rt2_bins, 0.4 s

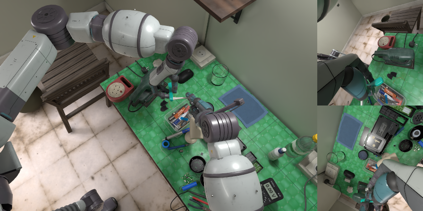R 723 78 246, 13 95 -27, 2 -27 -96, 0, tips 22 45 153, 25 70 155, 9 56 79. L 689 163 226, 15 -30 -94, 86 -42 27, 9, tips 20 -42 153, 30 -70 154, 5 -72 154. Camera 446 -188 1019, 19 37 -91, 81 -58 -7

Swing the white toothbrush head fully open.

0 117 120 128 135 114 83 255 129 128 127 128 128 128 128 128 128 123 130 126 122 147 180 255 129 121 125 128 131 126 128 131 127
